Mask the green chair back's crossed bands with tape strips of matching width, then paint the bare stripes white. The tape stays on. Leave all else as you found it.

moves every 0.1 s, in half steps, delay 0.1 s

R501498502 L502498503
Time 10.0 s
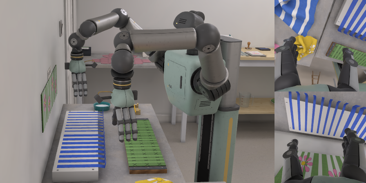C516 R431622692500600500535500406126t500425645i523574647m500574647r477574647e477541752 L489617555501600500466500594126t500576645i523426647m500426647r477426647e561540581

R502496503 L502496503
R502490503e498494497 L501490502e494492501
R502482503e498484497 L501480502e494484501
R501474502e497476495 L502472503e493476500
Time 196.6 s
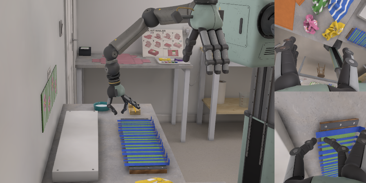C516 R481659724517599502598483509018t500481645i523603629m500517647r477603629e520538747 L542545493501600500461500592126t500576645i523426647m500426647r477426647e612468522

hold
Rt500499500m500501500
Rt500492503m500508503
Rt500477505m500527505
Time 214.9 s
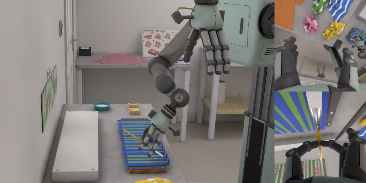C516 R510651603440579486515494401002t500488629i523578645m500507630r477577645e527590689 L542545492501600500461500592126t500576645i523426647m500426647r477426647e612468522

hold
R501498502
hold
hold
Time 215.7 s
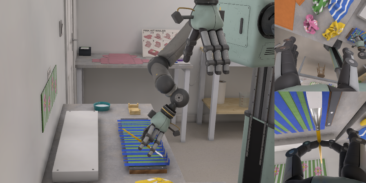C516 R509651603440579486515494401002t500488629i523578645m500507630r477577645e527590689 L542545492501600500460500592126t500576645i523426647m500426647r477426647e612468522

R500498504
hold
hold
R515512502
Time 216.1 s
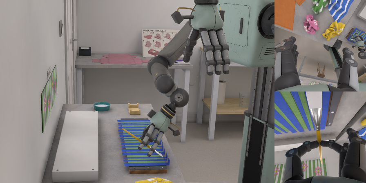C516 R509651604440579486515494401002t500488629i523578645m500507630r477577645e527590689 L542545492501600500461500592126t500576645i523426647m500426647r477426647e612468522

R527524502
R518530503
R502530503
R487518501
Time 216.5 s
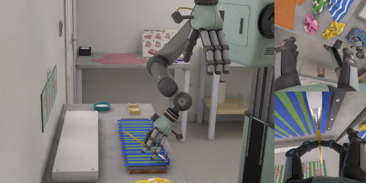C516 R513655604440578486515494401002t500488629i523578645m500507630r477577645e525588688 L543545492501600500461500592126t500576645i523426647m500426647r477426647e612468522

R475506501
R460500499
R450498498e467458488
R441496496500498500500
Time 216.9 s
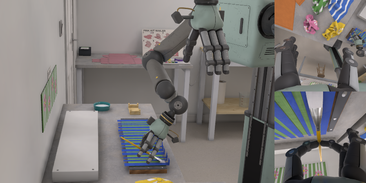C516 R507658603440578486515494401002t500488629i523578645m500507630r477577645e519582686 L542545492501600500461500592126t500576645i523426647m500426647r477426647e612468522

R437496494
R436498495
R436498495
R436498495
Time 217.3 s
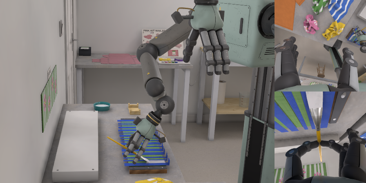C516 R493658602440579486515494401002t500488629i523578645m500507630r477577645e513573684 L542545492501600500461500592126t500576645i523426647m500426647r477426647e612468522

R436496495
R437496497e485472488
R440498497
R451498497
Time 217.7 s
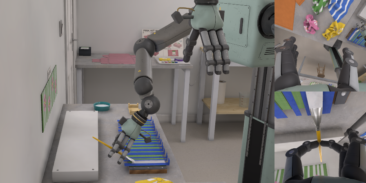C516 R479658601440579486515494401002t500488629i523578645m500507630r477577645e510568682 L542545492501600500461500592126t500576645i523426647m500426647r477426647e613468522

R469496500
R489478502
R515464505
R554470516
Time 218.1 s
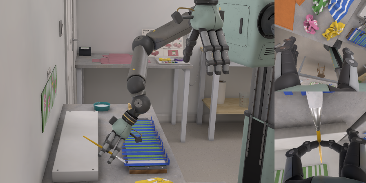C516 R472657600440579486515494401002t500488629i523578645m500507630r477577645e508565682 L542545492501600500461500592126t500576645i523426647m500426647r477426647e613468522

R587486526e510522520
R601496530e518534517
R606500531e528548515
R603502530e539560514
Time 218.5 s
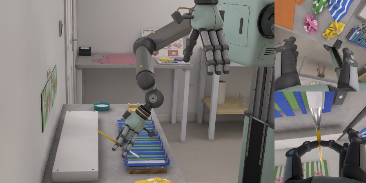C516 R487653604440579485516494401002t500488629i523578645m500507630r477577645e510569687 L543545492501600500460500592126t500576645i523426647m500426647r477426647e613468522

R598504529e552568512
R583506524m500485489e556566515
R560510517e547550518
R532520511e511510503
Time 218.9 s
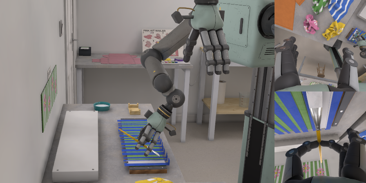C516 R508653610440579485516494401002t500488629i523578645m500507630r477577645e520583691 L542545492501600500460500592126t500576645i523426647m500426647r477426647e612468522

R506528506e479474485
R484518501e470462481
R474506500e474468488
R461500498e473464491
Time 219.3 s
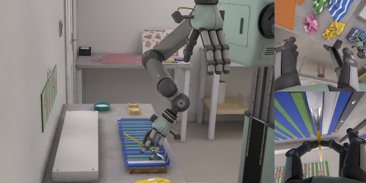C516 R511658611439578486515494401002t500488629i523578645m500507630r477577645e519582690 L542545492501600500460500592126t500576645i523426647m500426647r477426647e612468522

R450498498e470456490
R441496496
R439498496
R434498496
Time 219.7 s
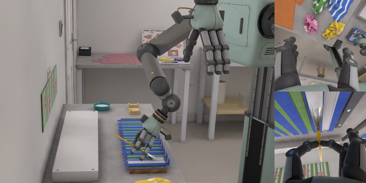C516 R500658609440578486515494401002t500488629i523578645m500507630r477577645e513574688 L542545492501600500461500592126t500576645i523426647m500426647r477426647e612468522

R434498496
R436498495
R439498496e485472488
R437496494e487474487
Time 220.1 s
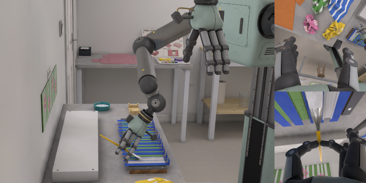C516 R485658608440579486515494401002t500488629i523578645m500507630r477577645e509567688 L542545492501600500461500592126t500576645i523426647m500426647r477426647e612468522

R440496495e491480489
R452498499e495486491
R468494501
R492480502
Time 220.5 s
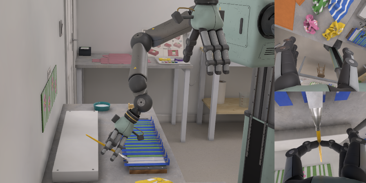C516 R472658607440579486515494401002t500488629i523578645m500507630r477577645e507562686 L542545492501600500460500592126t500576645i523426647m500426647r477426647e613468522

R507464503
R508472502
R504490502
hold
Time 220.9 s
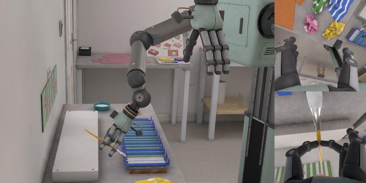C516 R472653607440579486516494401002t500488629i523578645m500507630r477577645e506561687 L542545492501600500461500592126t500576645i523426647m500426647r477426647e613468522

hold
hold
R514484508500506504500
R527470517501514509500
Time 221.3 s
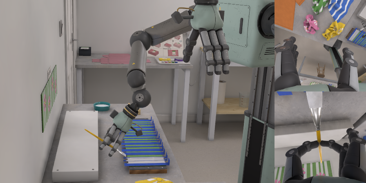C516 R472653606440579486515494401002t500488629i523578645m500507630r477577645e506561687 L542545492501600500461500592126t500576645i523426647m500426647r477426647e613468522

R534458536500520512500
R534452554499522514500
R512468580500514512500
R489490601e492474578
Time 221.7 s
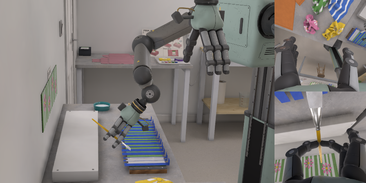C516 R478645613432573494503495400002t500488629i523578645m500507630r477577645e509567691 L543545492501600500461500592126t500576645i523426647m500426647r477426647e613468522

R479500611e481442591
R478500612e485432594
R479500611e491428592
R480500609e501428589
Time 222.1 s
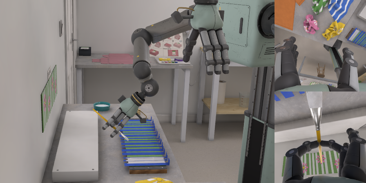C516 R474644636430572496501495400002t500488629i523578645m500507630r477577645e507558710 L542545492501600500461500592126t500576645i523426647m500426647r477426647e612468522

R482500608e508430582
R480500609e515434578
R479498607e531452584
R480500609e551476598
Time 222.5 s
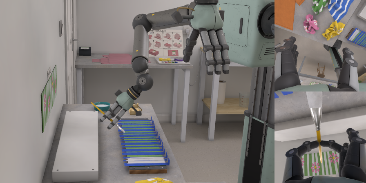C516 R470644659430572496501495400002t500488629i523578645m500507630r477577645e508543728 L542545492501600500460500592126t500576645i523426647m500426647r477426647e612468522

R480500609498500501500e567498597
R479500607e568496587
R478498610e567494574
R477498608
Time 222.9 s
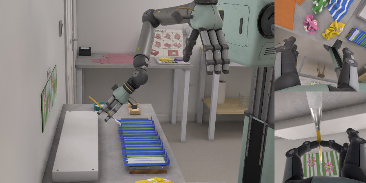C516 R465645683431572496501495400002t500488629i523578645m500507630r477577645e522540749 L542545493501600500461500592126t500576645i523426647m500426647r477426647e612468522

R479500607
R479500607
R480500609
R480498609
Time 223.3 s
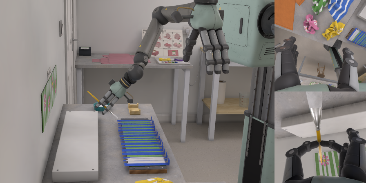C516 R460645707431572496501495400002t500488629i523578645m500507630r477577645e534536761 L542545492501600500460500592126t500576645i523426647m500426647r477426647e612468522

R481498606
R481500606
R479500607
R479500607
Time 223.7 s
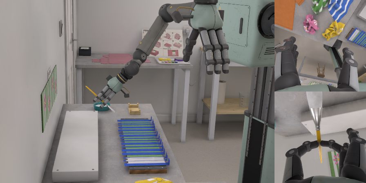C516 R455645731431572495501495400002t500488629i523578645m500507630r477577645e543533767 L542545493501600500461500592126t500576645i523426647m500426647r477426647e612468522

R480500609
R481498606
R481498606
R482500608
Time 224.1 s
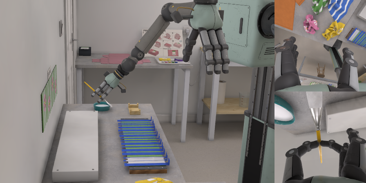C516 R450645754431572495501494400002t500488629i523578645m500507630r477577645e545532769 L542545493501600500461500592126t500576645i523426647m500426647r477426647e612468522

R481500606
R482500600
R485498579
R491498555
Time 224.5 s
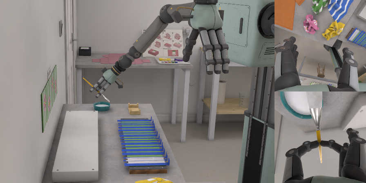C516 R445646778431572495501494400002t500488629i523578645m500507630r477577645e543535767 L542545493501600500461500592126t500576645i523426647m500426647r477426647e612468522

R498496527
hold
Rt500508496m500485488
hold
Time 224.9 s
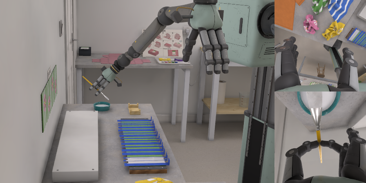C516 R443646785431572495501494400002t500488629i523578645m500507630r477577645e541537765 L542545493501600500460500592126t500576645i523426647m500426647r477426647e612468522

hold
hold
hold
hold
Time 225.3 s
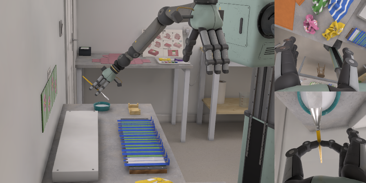C516 R443646785431572496501495400002t500488629i523578645m500507630r477577645e541537765 L542545493501600500460500592126t500576645i523426647m500426647r477426647e612468522

R502498496
hold
hold
hold
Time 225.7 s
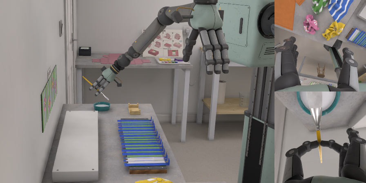C516 R443646785431572496501495400002t500488629i523578645m500507630r477577645e541537765 L542545493501600500461500592126t500576645i523426647m500426647r477426647e612468522

R484500501
R467508504
R461528505
R467544504
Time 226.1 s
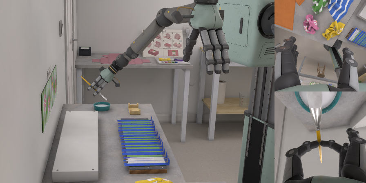C516 R440647785431572495501494400002t500488629i523578645m500507630r477577645e538540763 L542545493501600500460500592126t500576645i523426647m500426647r477426647e612468522

R484548501
R497540499
R504520500
R504502500
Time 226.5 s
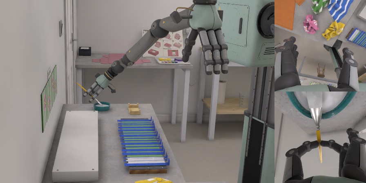C516 R435657786431572495501494400002t500488629i523578645m500507630r477577645e532554754 L542545493501600500461500592126t500576645i523426647m500426647r477426647e612468522

hold
hold
R501484497
R502470499
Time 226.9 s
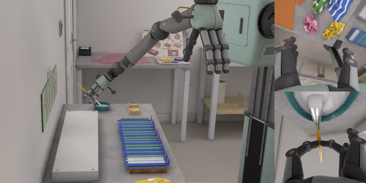C516 R435657786431572495501494400002t500488629i523578645m500507630r477577645e532556753 L542545493501600500460500592126t500576645i523426647m500426647r477426647e612468522

R503464501
R504468500
R504474500
R503480498
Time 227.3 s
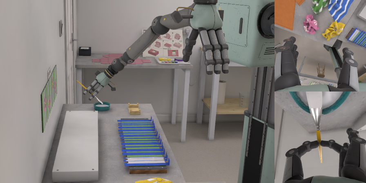C516 R435652786431572496501495400002t500488629i523578645m500507630r477577645e533548757 L542545493501600500461500592126t500576645i523426647m500426647r477426647e612468522

R502486496
R502486496
R504482483
R510476466
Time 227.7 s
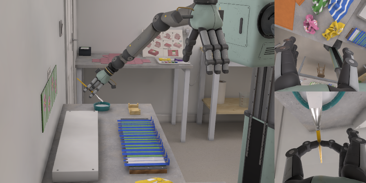C516 R435649786431572495501495400002t500488629i523578645m500507630r477577645e534545759 L542545493501600500460500592126t500576645i523426647m500426647r477426647e612468522

R521476438
R530480416500498500500
R536488405499496498500
R540494400
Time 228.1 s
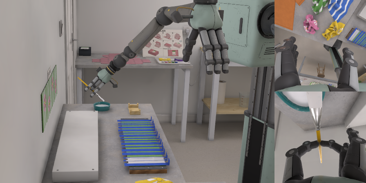C516 R438645774431572495501495400002t500488629i523578645m500507630r477577645e540536765 L542545493501600500461500592126t500576645i523426647m500426647r477426647e612468522

R538496401499496498500
R540498400501496497500
R537498404
R540500400499498498500
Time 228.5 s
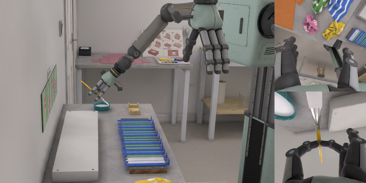C516 R447644752432573494503495400002t500488629i523578645m500507630r477577645e544533768 L542545493501600500460500592126t500576645i523426647m500426647r477426647e612468522

R539498403499496498500
R540498400
R540498400499496498500
R539498403
